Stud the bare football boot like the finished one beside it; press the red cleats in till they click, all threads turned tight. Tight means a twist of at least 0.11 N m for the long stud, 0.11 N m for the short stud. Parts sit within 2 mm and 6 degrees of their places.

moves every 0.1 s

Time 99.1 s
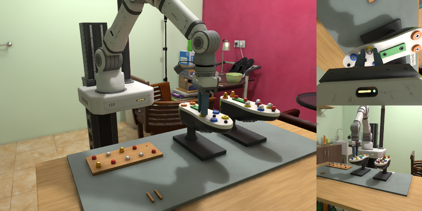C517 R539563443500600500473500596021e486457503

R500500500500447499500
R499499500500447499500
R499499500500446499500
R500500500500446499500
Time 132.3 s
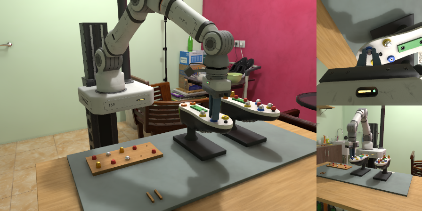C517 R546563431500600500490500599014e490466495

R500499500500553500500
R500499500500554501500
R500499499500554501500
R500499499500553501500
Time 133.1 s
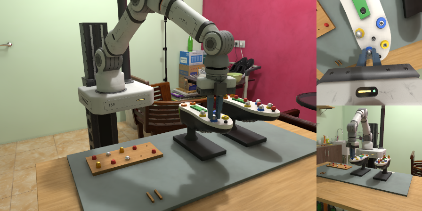C517 R546564432500600501600500506014e490466495

R500499499500553500500
R500499499500554500500
R499499499500554501500
R499499499500553501500
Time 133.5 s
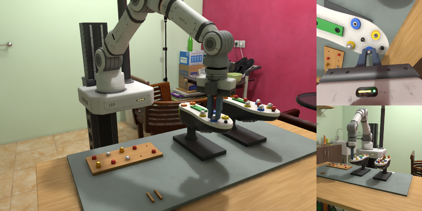C517 R546564432500600501574500432014e490466495

R499499499500553501500
R499499499500554501500
R499499499500554501500
R499499500500553501500
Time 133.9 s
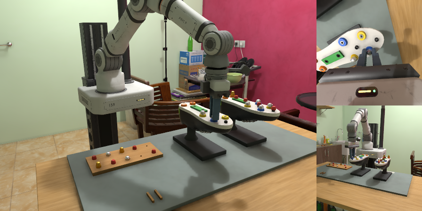C517 R546564431501600500502500400014e490466495

R499499500500553502500
R499499500500550502510
R499499500500531501507
R499499500500511500500
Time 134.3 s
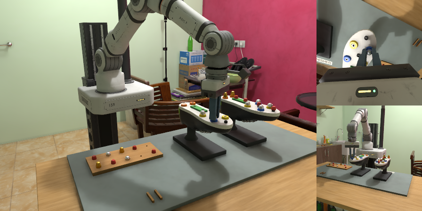C517 R546564431500600500440500420014e490466495

hold
R500499500500497500500
R500500500500478500500
R500500501500457500500
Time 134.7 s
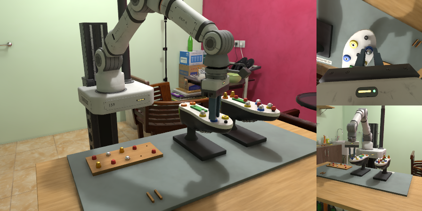C517 R546563431500600500450500413021e490466495

R500500501500448500500
R500500500500447499500
R500500500500447499500
R500499500500446499500
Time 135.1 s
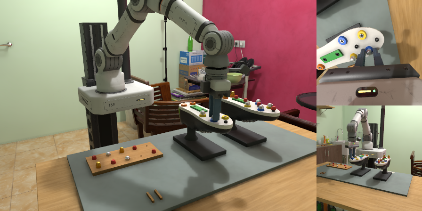C517 R546563431500600500527500404021e490466495

R500499500500446500500
R500500500500447500500
R500500500500447499500
R500500501500446499500
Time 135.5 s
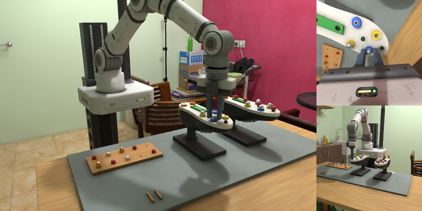C517 R546563431500600500588500452021e490466495

R499499500500446500500
R500500500500447500500
R500500500500447499500
R500500500500446499500
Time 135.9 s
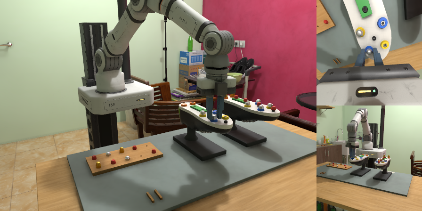C517 R546563431500600500595500531021e490466495

R499499500500446500500
R500500501500447500500
R500500501500447500500
R500499500500447499500
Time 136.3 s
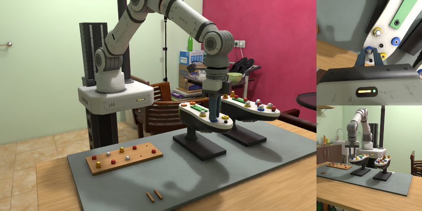C517 R546563431500600500544500590021e490466495

R500499500500446499500
R500500500500446500500
R500500500500447500500
R500500500500447499500
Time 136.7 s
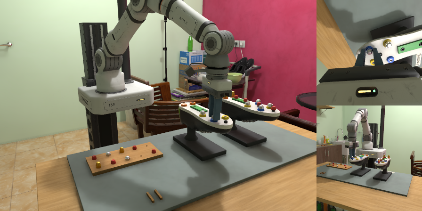C517 R546563431500600500465500594021e490466495

R499499500500447499500
R499499500500446499500
R500500500500446499500
R500500500500450500500
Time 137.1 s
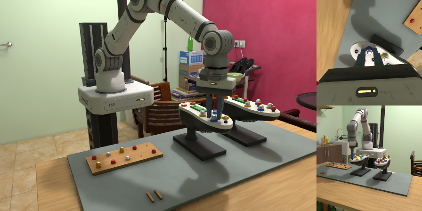C517 R546563431500600500408500540021e490466495

R500500500500469500500
hold
hold
R500499500500500500478
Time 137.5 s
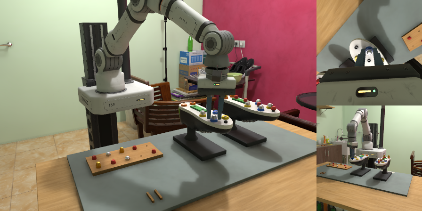C517 R546563431500600501401500514021e490467495

hold
hold
hold
hold
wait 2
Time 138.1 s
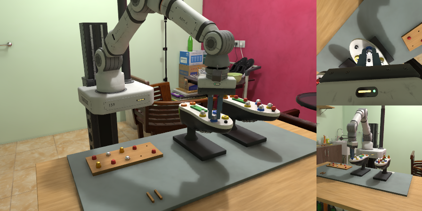C517 R546563431500600501401499513014e490467495

hold
R500500501499521500500
R500500501499543500500
R500500501500551500500
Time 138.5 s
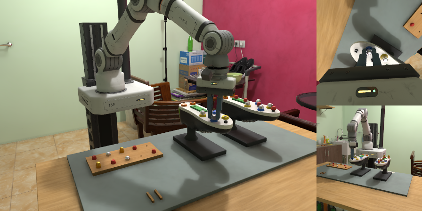C517 R546563431500600500414500552014e490466496

R500500500500551500500
R500500500500551500500
R500500500500551501500
R500500500500551501500
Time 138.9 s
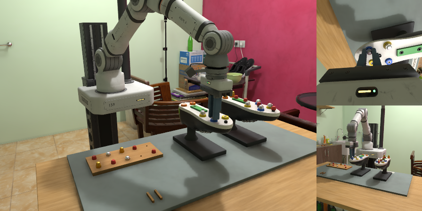C517 R546563431500600500474500597014e490466496

R501500500500551500500
R501500500500551500500
R501500500500551500500
R501500499500551501500
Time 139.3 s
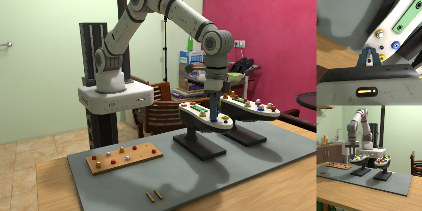C517 R546563432500600500549500587014e490466496

R500500499500551501500
R500500499500551500500
R500500499500552500500
R500500499500552500500
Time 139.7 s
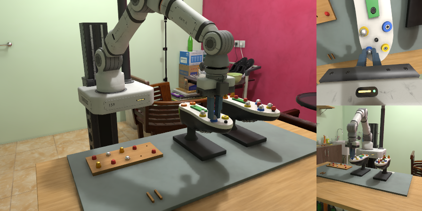C517 R546563432500600500596500528014e490466495

R500500499500551501500
R500500499500551501500
R500500499500551501500
R500500499500551501500
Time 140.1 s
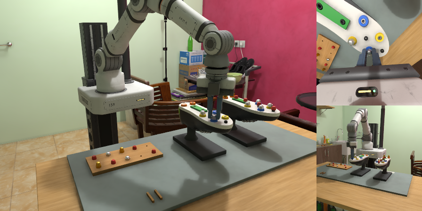C517 R546563432500600501589500454014e490466495

R499500499500549501500
R499500499500539501500
R499499499499528501500
R499499499499519500500
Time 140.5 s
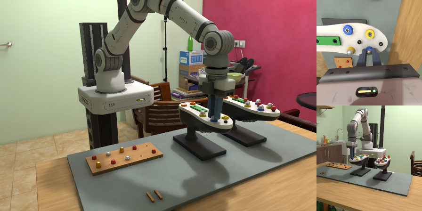C517 R546563432500600500554500416015e490466495

R499499499500513500500
hold
hold
hold
R499499500499501500510
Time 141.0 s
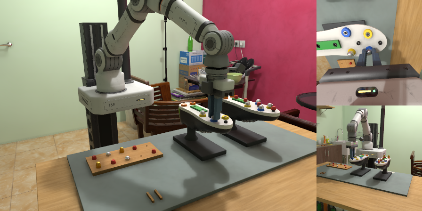C517 R546563432500600501547500412015e490466495

R499499500499501500508
R500500500
hold
hold
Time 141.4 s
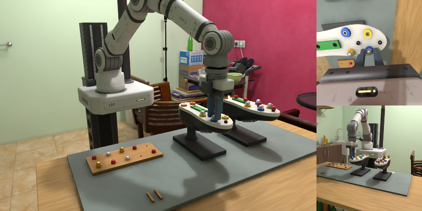C517 R546563431500600500547500411023e490466496

hold
hold
hold
R499493500
R497487500500498500500
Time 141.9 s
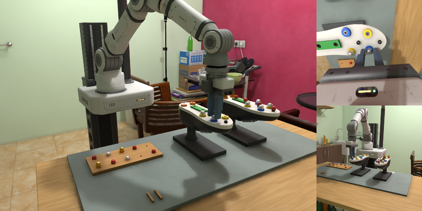C517 R546562431500600500547500412023e490466496

R488483501500490500500
R476485501501480500500
R464496501500469500500
R457510501500460500500
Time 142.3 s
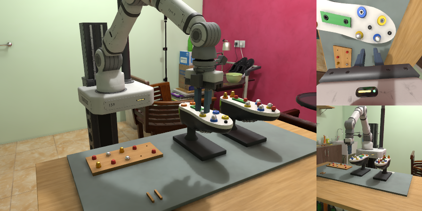C517 R534558431500600500575500434023e484459498

R456518502500456500500
R456521501500456500500
R456521501500456500500
R456521502500456500500
